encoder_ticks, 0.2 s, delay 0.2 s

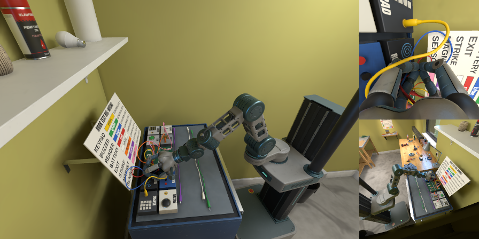R joints -10 3 22 112 14 -13 56, 809 21 1034, 86 -13 -50, 24 -75 61, 6, tips 0 -13 156, 13 0 157, 0 13 157, -13 0 156. Torso joints 594. Base. Camera 771 561 1676, -19 -81 -55, -97 23 -1
1933,2085,2301,3318,2205,1902,2686,6,0,-13,156,13,0,157,0,13,157,-13,0,156,594,0,0,2048

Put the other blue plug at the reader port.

1930,2084,2304,3312,2207,1908,2687,0,0,12,138,-26,0,124,0,-26,124,24,0,126,594,0,0,2048
